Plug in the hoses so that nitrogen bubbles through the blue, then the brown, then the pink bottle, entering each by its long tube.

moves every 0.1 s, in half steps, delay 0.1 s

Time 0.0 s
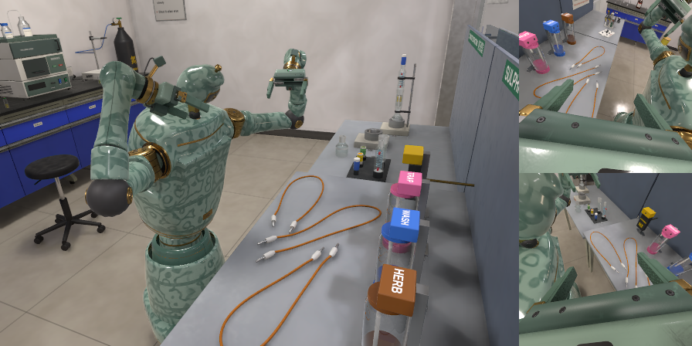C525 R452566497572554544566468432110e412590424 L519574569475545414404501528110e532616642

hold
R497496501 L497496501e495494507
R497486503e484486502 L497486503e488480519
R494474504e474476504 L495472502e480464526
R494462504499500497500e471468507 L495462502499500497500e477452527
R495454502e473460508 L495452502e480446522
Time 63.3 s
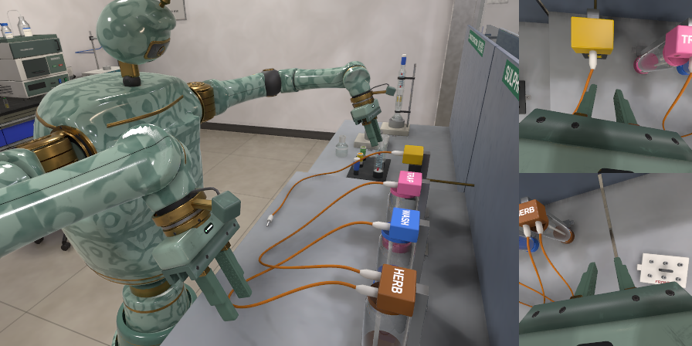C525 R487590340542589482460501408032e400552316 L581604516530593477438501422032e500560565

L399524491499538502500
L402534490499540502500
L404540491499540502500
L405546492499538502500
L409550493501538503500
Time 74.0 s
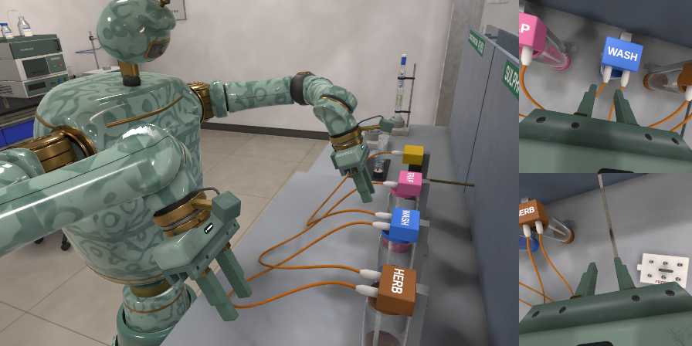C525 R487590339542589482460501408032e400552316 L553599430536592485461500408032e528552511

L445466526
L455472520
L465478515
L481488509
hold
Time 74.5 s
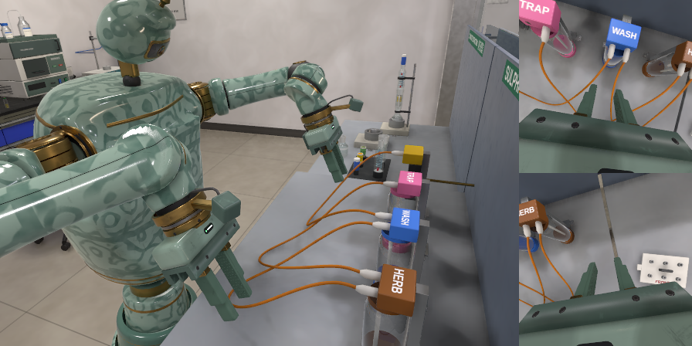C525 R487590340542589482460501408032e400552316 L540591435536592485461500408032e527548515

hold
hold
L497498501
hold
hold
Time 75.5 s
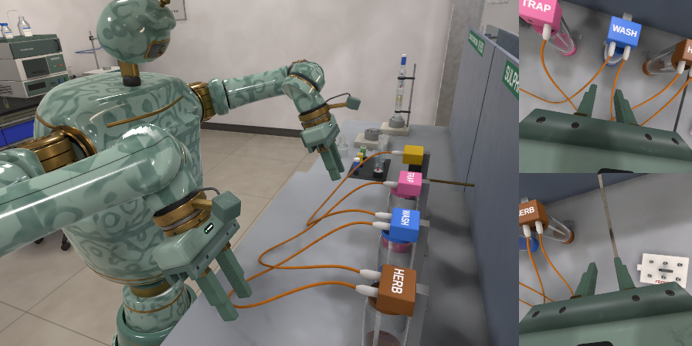C525 R487590339542589482460501408032e400552316 L540591435535592485461500408032e527547515

hold
hold
hold
hold
hold
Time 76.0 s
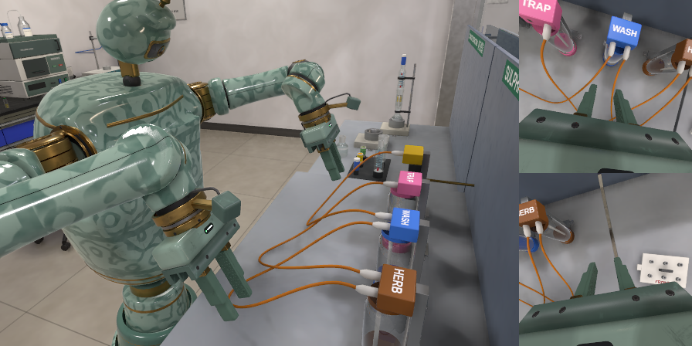C525 R487590339542589482460501408032e400552316 L540591435535592485461500408032e527547515

done
